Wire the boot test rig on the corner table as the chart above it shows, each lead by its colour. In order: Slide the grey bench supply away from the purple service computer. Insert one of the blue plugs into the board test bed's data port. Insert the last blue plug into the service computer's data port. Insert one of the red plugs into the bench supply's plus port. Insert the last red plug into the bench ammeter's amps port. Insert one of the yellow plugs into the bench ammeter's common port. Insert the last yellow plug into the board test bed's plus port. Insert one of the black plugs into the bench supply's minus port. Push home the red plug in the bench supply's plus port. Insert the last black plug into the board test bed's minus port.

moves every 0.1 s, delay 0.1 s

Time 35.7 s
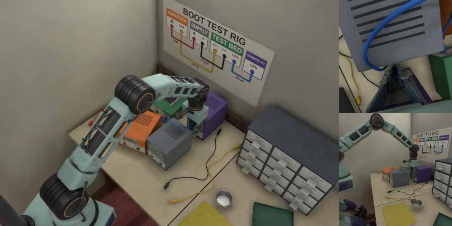C550 R528778452499600499428499569011e477661400

hold
R499500499
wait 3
R500500500499500500516
hold
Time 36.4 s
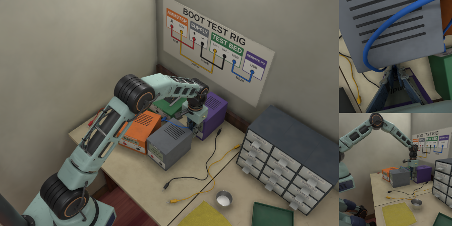C550 R528778452499600500428500570011e476660400

R500500500500500500500
hold
hold
hold
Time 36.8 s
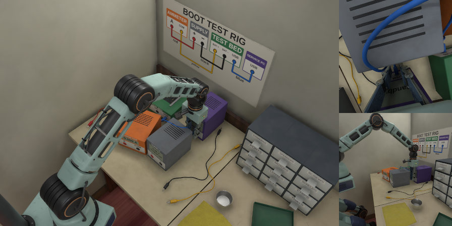C550 R528778452499600499428500570028e476660400

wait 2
R497490499
R492479500500499500500
R483469507500496500500
R475467516500493500500
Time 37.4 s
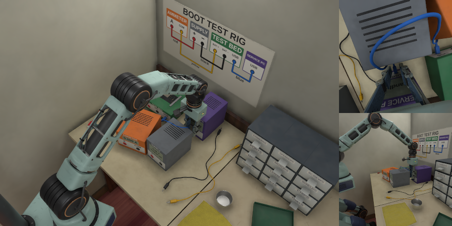C550 R525770453499600500426500568028e473655398

R469470524500490500500
R467475528499486500500
R468481528499483500500
R470487525500482500500
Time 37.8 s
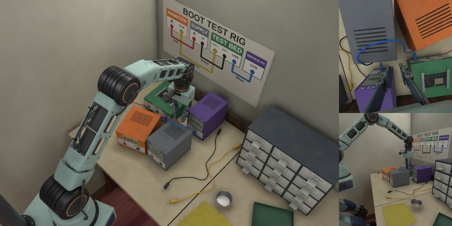C550 R511758464500600499414500551028e465651400

R474491519500482500500
R475493516500481500500
R476495514500481500500
R477496511500481500500
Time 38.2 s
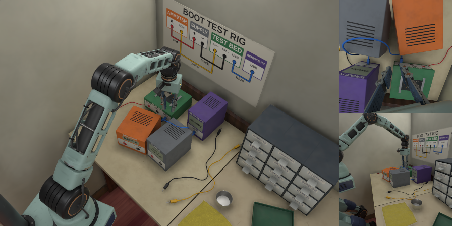C550 R500755472500600499403501525028e461650402

R478496509500481500500
R478497507500482499500
R478498505500482499500
R477499504500481500500
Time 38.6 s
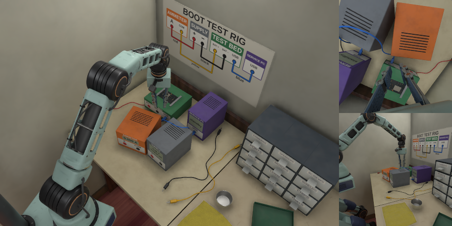C550 R490754475502600499400502496028e458648401

R478499502500481500500
R479499502500482499500
R479499501501482499500
R478500501501481500500
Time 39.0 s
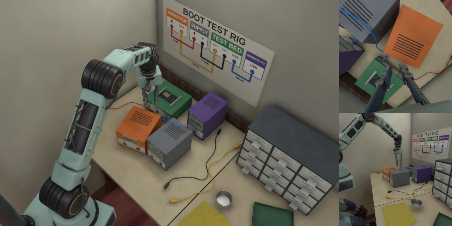C550 R480753476503600500405503468028e455646400

R478500501500481500500
R478500500500482499500
R478500500500482499500
R479501499501481500500
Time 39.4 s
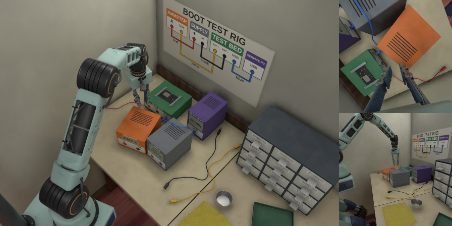C550 R472753476503600501416504445028e453644399

R479501500501481500500
R479501499500482499500
R478502500500481499500
R479502499501481500500
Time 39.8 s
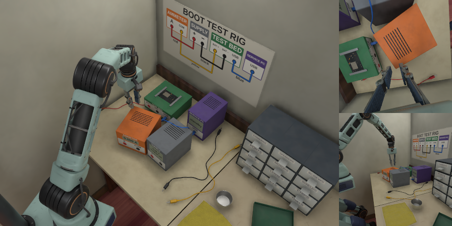C550 R461754476504600503439505421028e451642397

R480503498501482500500
R480503499501482500500
R480505499500481500500
R481505499500481500500
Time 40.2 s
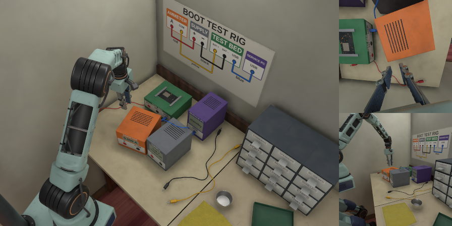C550 R452756476503600505464506407028e450641396

R482506498501482500500
R481506498501481501500
R481506498501481501500
R482507498500481500500
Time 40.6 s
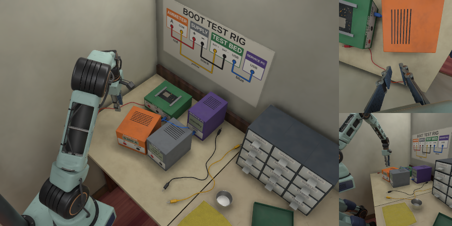C550 R444758475500600507492507401028e450641396

R482507498500482500500
R482507499501482500500
R482507499501481500500
R482508498500481500500
